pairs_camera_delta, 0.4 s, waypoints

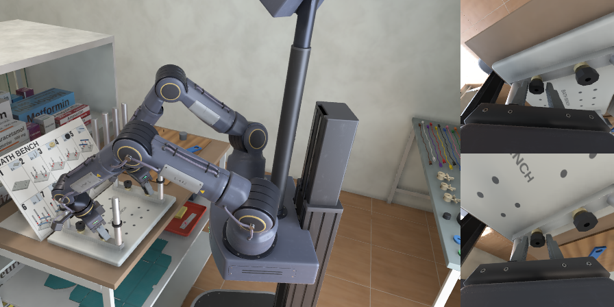R -322 138 1444, 22 70 68, -68 -39 62, 37. L -415 257 1209, 22 70 68, -67 -40 63, 37. Base. Camera 1618, 8 -88 -47

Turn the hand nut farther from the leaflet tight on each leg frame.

R: position x=+0 y=+1 z=+0 rotation rx=+1.2 ry=-11.2 rz=-5.9 | L: position x=+1 y=+1 z=-1 rotation rx=+1.1 ry=-11.3 rz=-6.1 | base forward=+0 left=+0 turn_left=+0.0
